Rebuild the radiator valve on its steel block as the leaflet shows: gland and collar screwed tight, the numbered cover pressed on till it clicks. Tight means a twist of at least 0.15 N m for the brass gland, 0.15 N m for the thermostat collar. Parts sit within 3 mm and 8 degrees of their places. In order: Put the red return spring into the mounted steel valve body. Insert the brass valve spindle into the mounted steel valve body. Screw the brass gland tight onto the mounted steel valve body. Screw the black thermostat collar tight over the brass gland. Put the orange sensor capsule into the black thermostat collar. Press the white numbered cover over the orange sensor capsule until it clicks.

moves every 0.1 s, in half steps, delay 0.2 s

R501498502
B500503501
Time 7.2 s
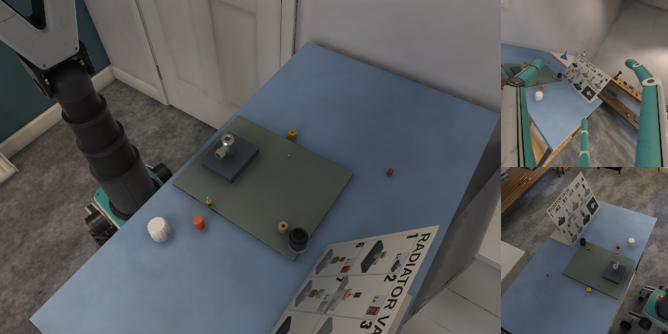C554 R374601308600505506505510401175t500404700i583548700m417548700e296652381

B499511503
B498522506
B497532509
B497542512
B496550514
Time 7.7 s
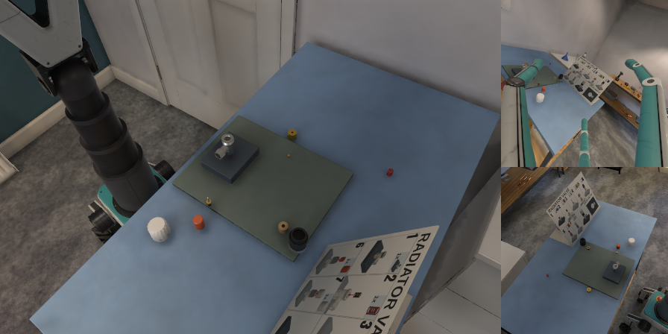C554 R378601312600504507507510401175t500404700i583548700m417548700e300652384

B495556516
B494561518
B494564519
B494565519
B494565519
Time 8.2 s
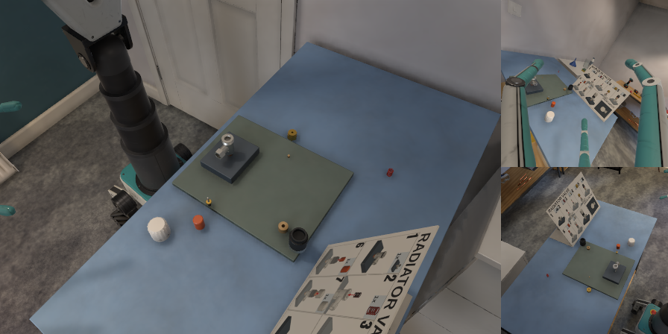C554 R406601337599505513513509401175t500404700i583548700m417548700e321652402

B494563518
B495559517
B496553516
B496546514
B496538511
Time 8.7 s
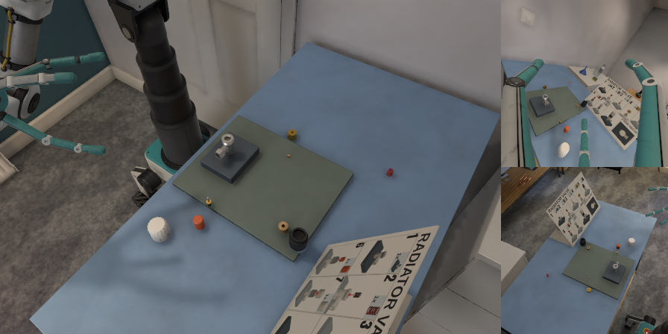C554 R435601367598505520519509402175t500404700i583548700m417548700e345652425

B497529508
B499519505
hold
hold
hold
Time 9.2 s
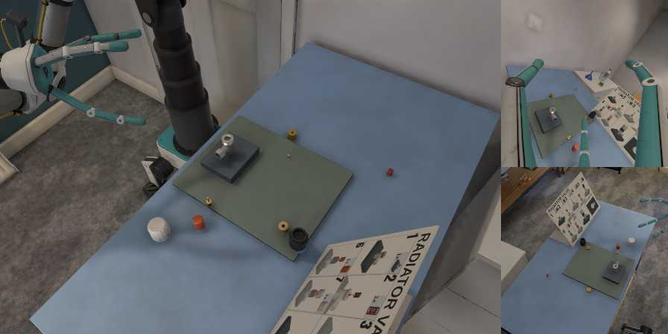C554 R447601381597505523522509403175t500404700i583548700m417548700e358651438

hold
hold
hold
hold
hold
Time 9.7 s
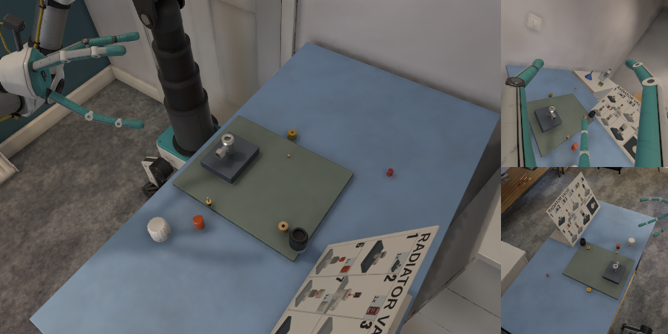C554 R446601380597504523522510403175t500404700i583548700m417548700e358651438

hold
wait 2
R501504502e505508496
R501516502e511524496
R503534501e515542495
R503550501e518556496
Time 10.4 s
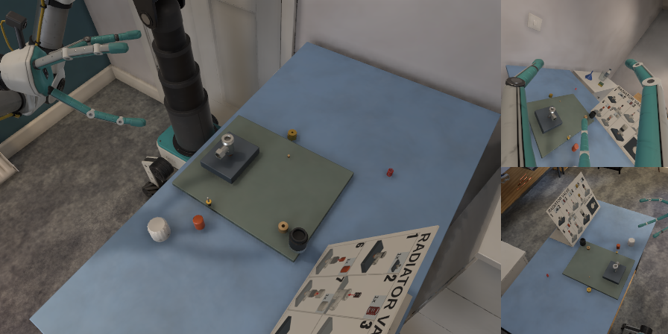C554 R447601380597505523523510403175t500404700i583548700m417548700e358652438

R503564501e519564500
R501566502e517564501
R501564502e515562501
R501558502e512558498
R501554502501500502500e511556496
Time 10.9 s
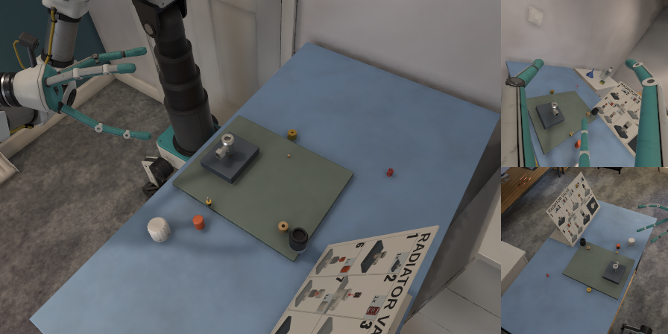C554 R447612380597504523522510403175t500404700i583548700m417548700e362663438

R501550504e508554493
R501550504e509556495
R501552504e509556495
R501552502e511558496
R501552502e513558496
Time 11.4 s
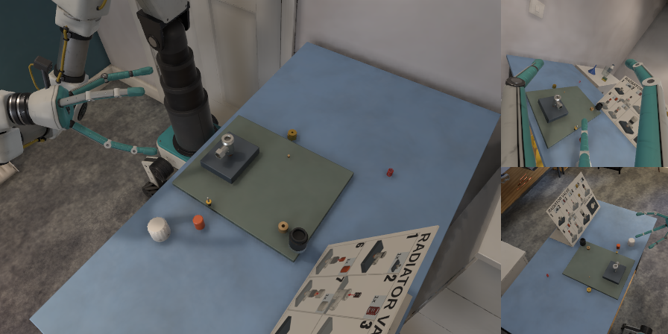C554 R447623380597505523522510403175t500404700i583548700m417548700e364674438

R501546502e515556493
R499534504e513552487
R499518504497500499500e511536488
Re508520491
hold
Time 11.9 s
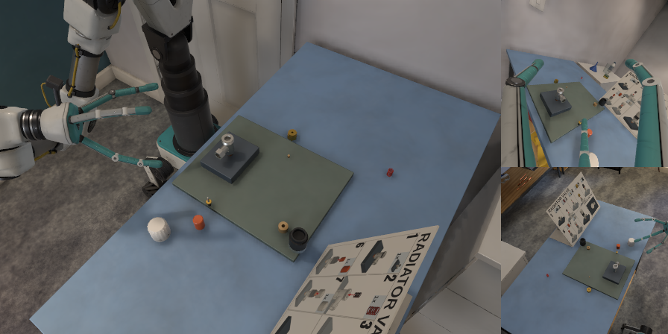C554 R447634380597505523522510403175t500404700i583548700m417548700e367686437

hold
hold
R526498502510488505500t500502500i498499500m502499500
R555496501520478510500t500508500i493496500m507496500
R596498496539466521500t500512500i490494500m510494500
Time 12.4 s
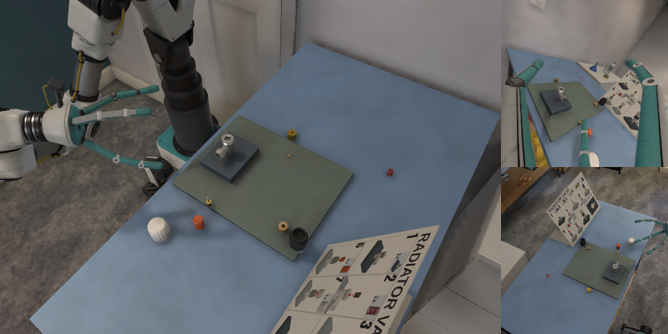C554 R447635380597505523522509403175t500404700i583548700m417548700e368689436

R626504492551460532500t500511500i490495500m510495500
R650510488563464543500t500511500i491495500m509495500
R662516487565472550500t500511500i491495500m509495500
R666520487564484555500t500511500i491494500m509494500
R665522490561492556500t500511500i491494500m509494500
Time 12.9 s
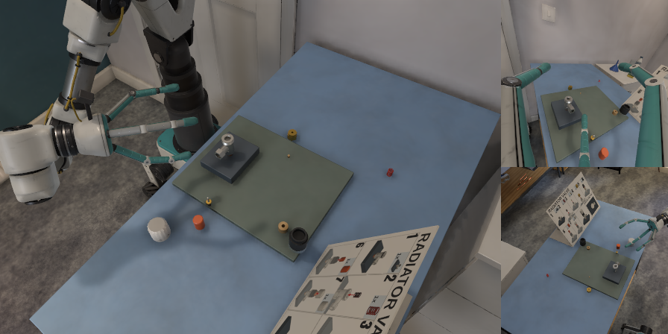C554 R466636381588510546539538416148t500420700i570540700m430540700e367680415

R660522493556502555500t500511500i490494500m510494500
R656522495552506555500t500511500i490495500m510495500
R654522502546512556500t500511500i490495500m510495500
R656522505543514560500t500511500i490494500m510494500e615446420
R658528513539518567500t500511500i490494500m510494500e635452432
